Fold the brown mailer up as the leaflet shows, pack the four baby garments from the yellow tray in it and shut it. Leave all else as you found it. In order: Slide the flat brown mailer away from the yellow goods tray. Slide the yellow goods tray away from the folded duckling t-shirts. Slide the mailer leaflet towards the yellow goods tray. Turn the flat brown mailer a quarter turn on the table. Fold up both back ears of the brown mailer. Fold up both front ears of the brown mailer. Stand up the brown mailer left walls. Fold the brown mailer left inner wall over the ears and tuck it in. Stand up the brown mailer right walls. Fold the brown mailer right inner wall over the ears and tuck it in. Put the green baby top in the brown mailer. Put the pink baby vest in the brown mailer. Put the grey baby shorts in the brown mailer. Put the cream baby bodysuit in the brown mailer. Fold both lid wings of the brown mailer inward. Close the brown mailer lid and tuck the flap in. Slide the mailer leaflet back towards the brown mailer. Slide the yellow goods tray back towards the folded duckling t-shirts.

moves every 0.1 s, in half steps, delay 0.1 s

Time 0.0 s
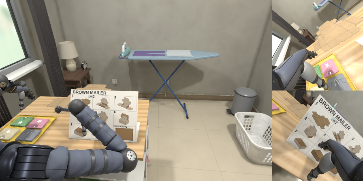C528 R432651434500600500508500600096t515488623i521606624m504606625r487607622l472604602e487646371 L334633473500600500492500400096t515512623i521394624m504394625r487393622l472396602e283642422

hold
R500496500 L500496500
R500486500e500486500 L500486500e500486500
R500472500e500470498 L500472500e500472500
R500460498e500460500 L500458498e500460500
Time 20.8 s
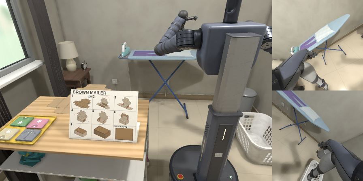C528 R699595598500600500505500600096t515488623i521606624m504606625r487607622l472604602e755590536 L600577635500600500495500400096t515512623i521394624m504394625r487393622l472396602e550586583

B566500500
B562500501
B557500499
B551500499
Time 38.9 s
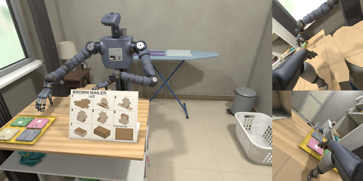C528 R336669515497597476488476404096t515488623i521606624m504606625r487607622l472604602e335640629 L427669559476597498597524508096t515512623i521394624m504394625r487393622l472396602e535653575

hold
R503510511499498499500 L503512511500504500500
R506524523499496499500 L503526523500506500500
R506530528500496500500 L503532528500508500500
R506528525500496500500 L504532527500508500500
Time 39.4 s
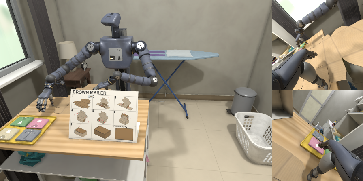C528 R336672517498597476490476404096t515488623i521606624m504606625r487607622l472604602e334640632 L427672561476597499597524506096t515512623i521394624m504394625r487393622l472396602e536654577

R503530514 L503532517
R500528506500498500500 L501528504
R500518500 L500518500
hold
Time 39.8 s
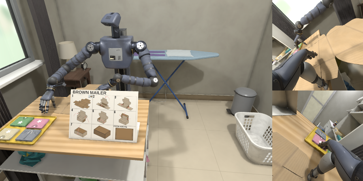C528 R337678521498597476492476403096t515488623i521606624m504606625r487607622l472604602e334641636 L427679565476597499597524503096t515512623i521394624m504394625r487393622l472396602e538657580

hold
hold
R501504501 L500504500
R500508500 L500508500
R500508500
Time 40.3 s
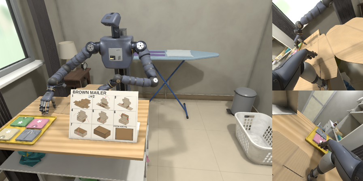C528 R337679521498597476492476403096t515488623i521606624m504606625r487607622l472604602e335641636 L427679565476597499597524503096t515512623i521394624m504394625r487393622l472396602e538657580

L501508499
hold
hold
R508504506500498500500 L491504492500498503500
R518502507500494500500 L484502482500496503500
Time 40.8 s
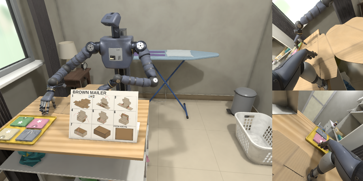C528 R337679521498597476492476403096t515488623i521606624m504606625r487607622l472604602e335641636 L427679565477597499597523503096t515512623i521394624m504394625r487393622l472396602e537657580

R527502490500494500500 L499502467500490503500
R532500470500494500500 L521502456499486501500
R541500465500494500500t502500500 L538502456499486501500t498498501
R547500467497492500500 L544502462501488501500
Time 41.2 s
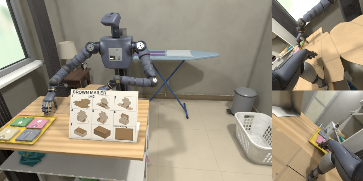C528 R343679518500597476497476403096t513487623i521606624m504606625r487607622l472604602e337643631 L429679557477597497597523511096t517513623i521394624m504394625r487393622l472396602e539656580

R552500476497490500500t503500500 L548504472501488501500
R558502481500488500500 L554504477499490501500
R565502486500484500500t504501501 L561504481499490501500t497500500
R572500490500482500500 L565504483500490500500
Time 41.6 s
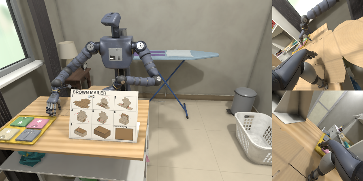C528 R353679513501597476504476403096t513487622i521606624m504606625r487607622l472604602e340645627 L438679552477597496595524518096t516511623i521394624m504394625r487393622l472396602e546654582

R575500493499482499500t505501501 L568504483500488500500
R574500491499482499500 L569504484499488501500t498500500
R572502493500484500500t504501500 L568502486499486501500
R572502493500484500500 L568504486500486500500t499500500
